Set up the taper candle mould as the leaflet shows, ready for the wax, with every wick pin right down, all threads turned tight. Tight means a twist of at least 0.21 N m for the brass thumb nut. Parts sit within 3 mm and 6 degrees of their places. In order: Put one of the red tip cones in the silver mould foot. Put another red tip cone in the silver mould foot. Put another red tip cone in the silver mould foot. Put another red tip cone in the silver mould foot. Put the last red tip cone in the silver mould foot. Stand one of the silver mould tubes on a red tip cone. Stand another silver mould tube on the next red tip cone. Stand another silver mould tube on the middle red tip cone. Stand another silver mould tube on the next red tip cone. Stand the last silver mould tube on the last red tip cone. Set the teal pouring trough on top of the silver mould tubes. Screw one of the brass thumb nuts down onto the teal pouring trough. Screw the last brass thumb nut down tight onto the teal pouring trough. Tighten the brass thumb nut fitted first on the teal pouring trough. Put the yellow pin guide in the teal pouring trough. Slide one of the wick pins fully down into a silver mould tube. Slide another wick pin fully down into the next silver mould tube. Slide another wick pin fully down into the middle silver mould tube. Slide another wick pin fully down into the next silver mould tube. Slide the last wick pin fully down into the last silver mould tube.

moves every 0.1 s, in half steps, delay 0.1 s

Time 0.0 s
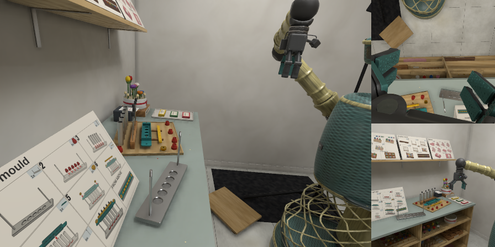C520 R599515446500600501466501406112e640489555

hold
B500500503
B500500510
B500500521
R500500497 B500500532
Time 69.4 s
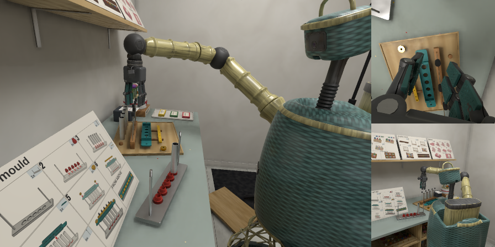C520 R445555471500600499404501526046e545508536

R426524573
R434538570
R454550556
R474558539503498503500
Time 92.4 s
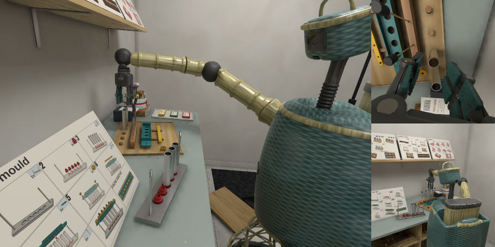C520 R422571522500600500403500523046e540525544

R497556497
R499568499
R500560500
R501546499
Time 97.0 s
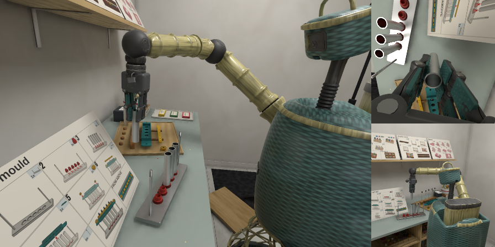C520 R463556415499600500403499526022e536497511

R558516412
R563520416
R570530431
R573540445
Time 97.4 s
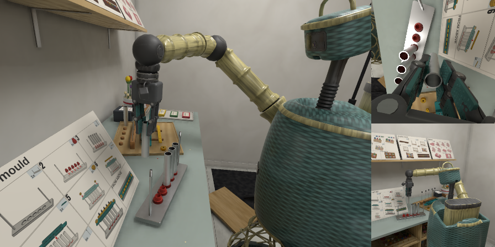C520 R477560396499600500403499526022e534493502

R562550465499502499500
R545552482
R525546494500500497500
R510536498
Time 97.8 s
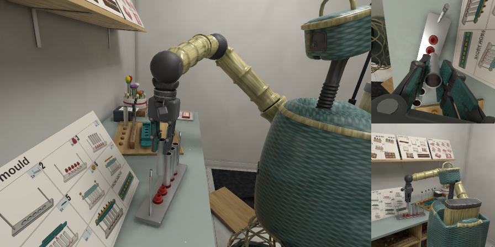C520 R489571390499600500404499527022e533493500

R503520500
hold
hold
hold
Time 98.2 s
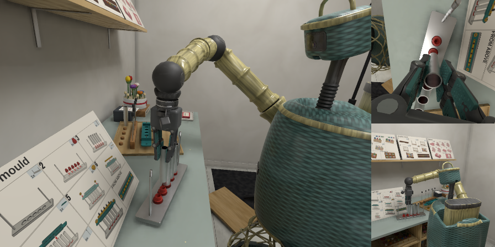C520 R489575390500600500404500527022e533494500

R500508500
R500518500
R500524500
R500524500
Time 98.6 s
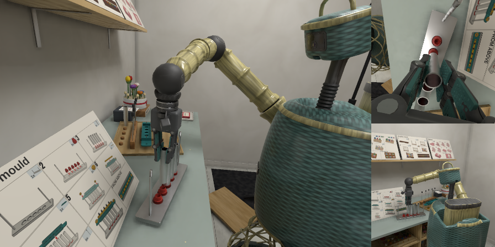C520 R489577390500600500404500527022e532496500

R500518500
R500514500
R501512499
R501512499
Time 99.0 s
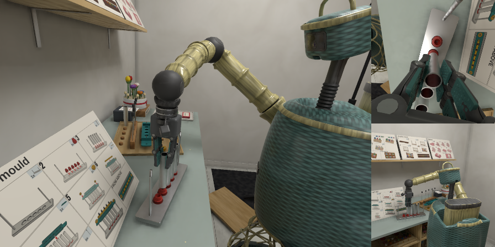C520 R489581390500600500404500527022e531497500

R500512500
R500512500
R500514500
R500514500
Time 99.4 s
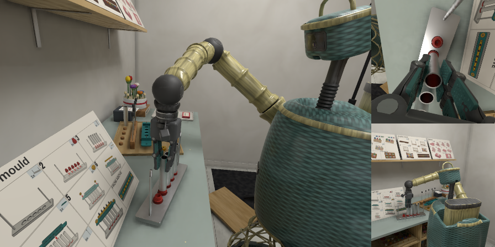C520 R489584390500600500404500527022e530498500

hold
hold
R500502500500500500512
hold
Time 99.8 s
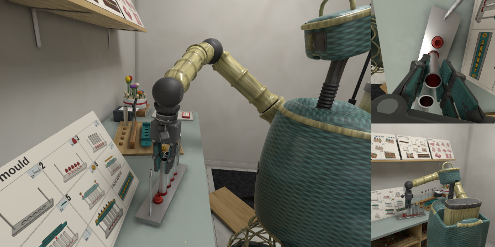C520 R489585390500600500404500527023e529498500

R500500500
hold
hold
hold
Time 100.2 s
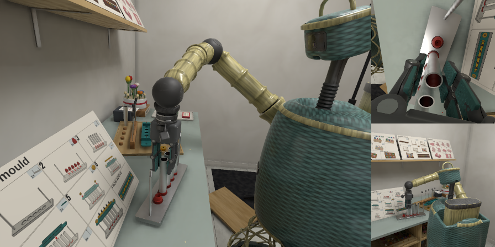C520 R489585390500600500404500527035e529498500

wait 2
R500468500
R499438501
R493422516
R485426536500500500512
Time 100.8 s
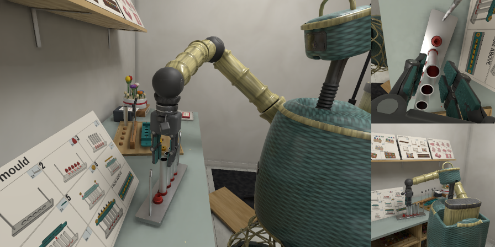C520 R489574391500600500404500527035e533495502

R471436561500502500500
R463448581
R456460594
R455472598
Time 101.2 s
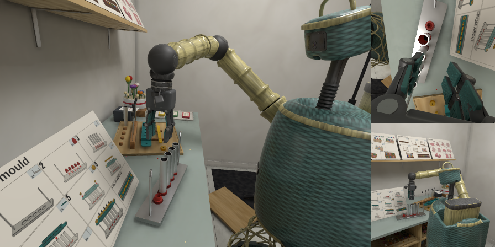C520 R481562407500600500404500527047e539495513

R452482598
R453488600503500500500
R453492600
R453494600
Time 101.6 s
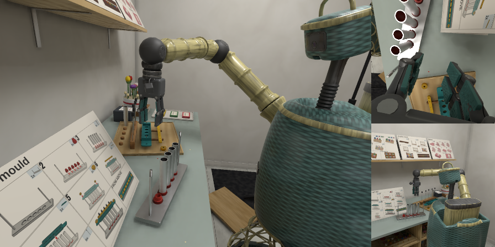C520 R471559429500600500404500527047e543499526

R453496600
R453496600
R452496598501502501500
R450496600
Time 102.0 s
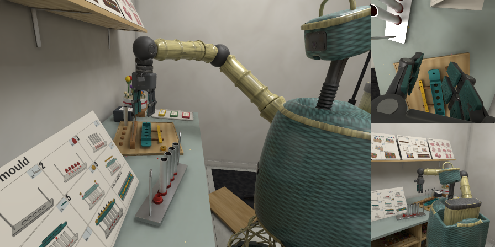C520 R460558451500600500404500528047e547504535

R452494598
R452494598
R452496598
R450496600
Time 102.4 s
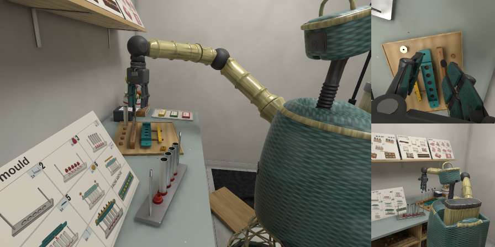C520 R450557472500600500404500528047e549508541

R449494598
R449494598
R449494595
R448494597
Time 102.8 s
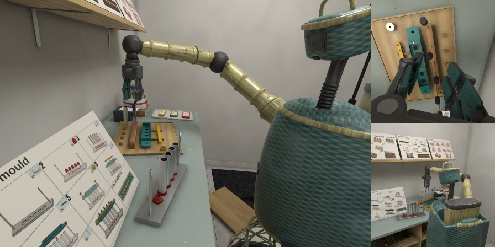C520 R439556494500600499404500528047e548512544

R448494597
R450498597
R452502598
R453508600
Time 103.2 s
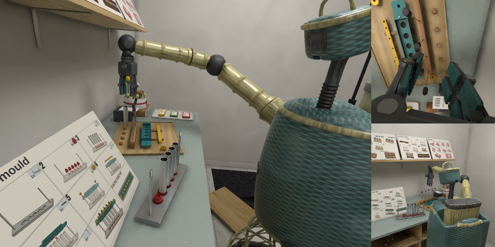C520 R428555515500600499404500528047e544517543

R457522595503502500500
R462538588
R473552571
R484558548501502501500
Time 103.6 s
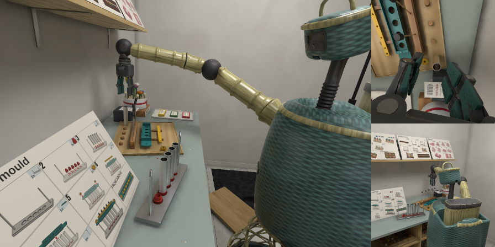C520 R420562535501600500404501529047e539524542

R493550524
R497536509
R499518501
hold
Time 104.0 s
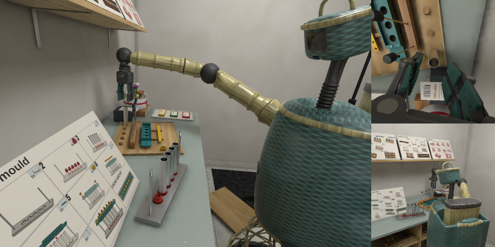C520 R419571538500600500404500530047e538528544

hold
hold
hold
R500528497
R500556497
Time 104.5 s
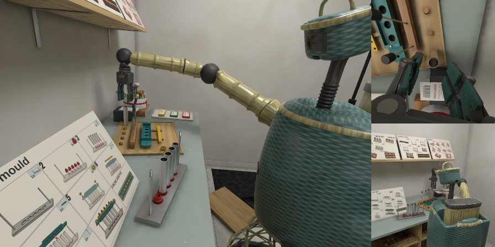C520 R419573538500600500405500530047e538528544

R499568499
R500560500
R500546497
R501532499
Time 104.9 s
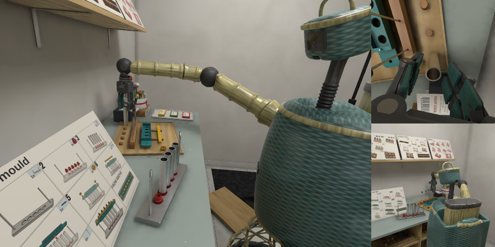C520 R419586538500600500404500530047e539534547

R500516500
hold
hold
R500498497500500500469
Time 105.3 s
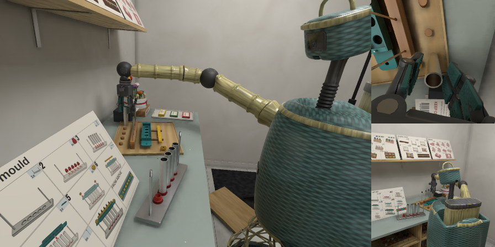C520 R419588538500600500405500530047e539535548

hold
hold
hold
R500498500
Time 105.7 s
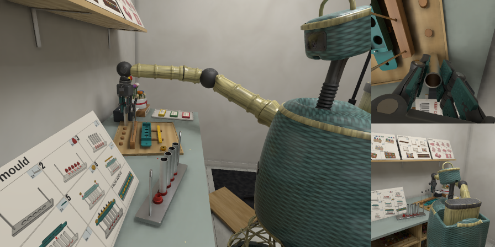C520 R419588538500600500405500530023e539535548

R500482500
R501464499500500500490
R501460499
R501470499
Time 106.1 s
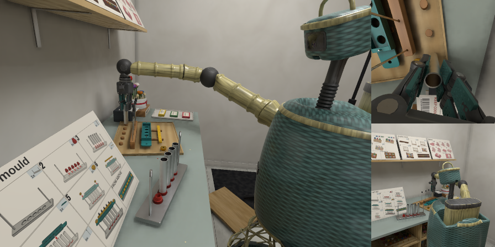C520 R419582538500600500404500530022e539532547

R500486500
hold
R499498499
hold
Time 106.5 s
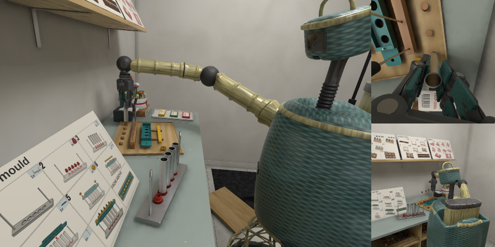C520 R419581538500600500405500530022e539532546

hold
hold
R501472484
R502444466
R505432435
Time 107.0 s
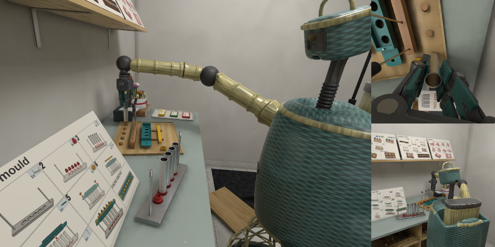C520 R419577536500600500405500530022e539529545

R506438411
R509448399500498500500
R513456395
R520466394
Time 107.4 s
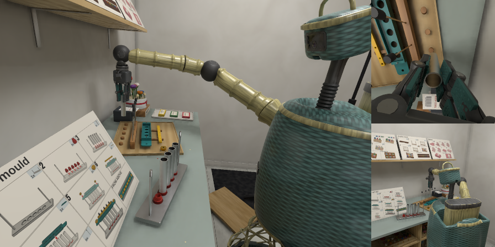C520 R420565517500600500404500529022e538521539

R523472394
R525478394
R530482392
R531482391
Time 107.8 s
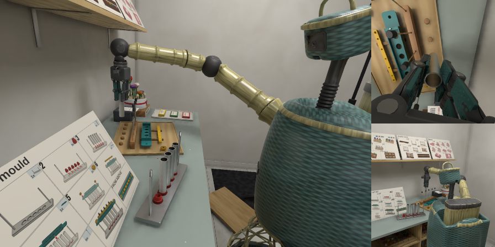C520 R426559494500600501404500529022e538515535

R531484391
R531486391
R533486392499500501500
R537486393
